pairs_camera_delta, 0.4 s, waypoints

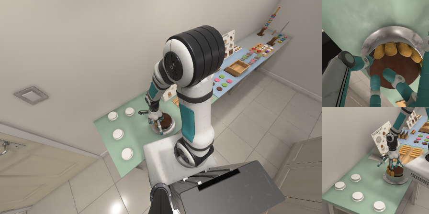R -36 106 811, 5 63 78, 77 -52 37, 25, tips 0 -21 147, 112 -36 130, 12 17 146, -12 16 147, -112 -37 129. Base. Camera 888, 0 -54 -84

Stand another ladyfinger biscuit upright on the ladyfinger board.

position x=+0 y=+1 z=+0 rotation rx=+0.2 ry=+0.4 rz=+0.4 grip=+1 thumb thumb_x=+0 thumb_y=-1 thumb_z=+0 index index_x=+2 index_y=-1 index_z=-2 middle middle_x=+0 middle_y=+0 middle_z=+0 ring ring_x=+0 ring_y=+0 ring_z=+0 little little_x=+0 little_y=+0 little_z=+0 | base forward=+7 left=-35 turn_left=+0.0
